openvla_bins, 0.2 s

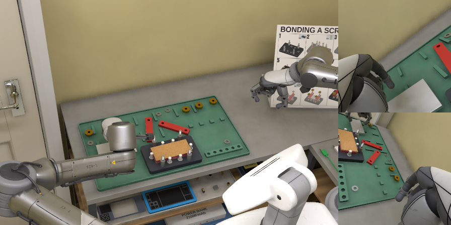R 322 -29 1570, -5 72 69, -90 -34 28, 35, tips 14 15 125, 16 86 127, 7 47 80, -11 43 71. L -171 99 1552, -10 60 80, 32 78 -54, 39, tips 13 -12 128, 17 -89 130, 7 -47 80, -11 -43 72. Base. Camera 2049, 5 -72 -69

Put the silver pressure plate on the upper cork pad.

128 128 128 128 128 128 87 128 128 128 128 128 128 128 128 128 128 128 128 129 135 133 128 128 128 96 128 128 128 128 128 128 128 128 128 128 128 128 128 128 128
